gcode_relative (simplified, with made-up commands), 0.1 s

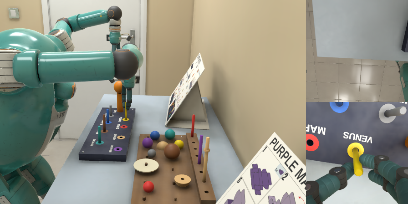R 372 155 84, -5 6 -100, -24 97 7, 10, tips 0 -10 146, 12 11 147, -12 22 147. L 283 460 216, 0 0 -100, 0 -100 0, 126, tips 0 75 145, 12 -74 147, -12 -74 147. Base. Camera 482 -1042 508, 0 95 -32, 100 1 3

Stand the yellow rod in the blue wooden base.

T1 G91 G1 X0.0 Y-0.1 Z6.1 A0.0 B0.0 C0.0 S14.1
T1 M100 (thumb) 0.0 -2.1 0.1
T1 M100 (index) 0.0 1.6 0.2
T1 M100 (middle) 0.0 2.0 0.0
